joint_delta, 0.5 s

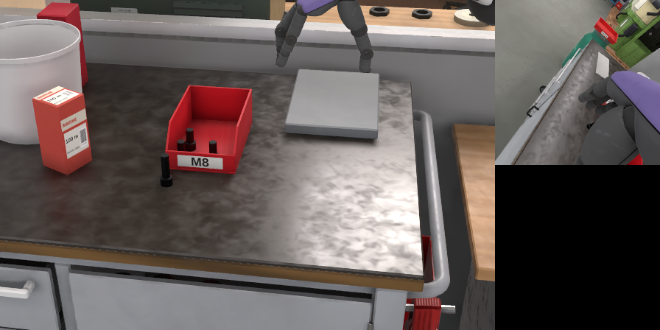R joints -39 56 77 -62 -115 93, 511 423 1336, 0 0 -100, 100 0 0, 93, tips 15 -10 122, 21 103 119, 4 105 123, -13 105 119, -28 101 98. Torso joints 507. Base. Camera 460 1378 1735, 14 -85 -51, -99 -16 -1

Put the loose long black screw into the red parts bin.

R500501499500500499500 B545500500
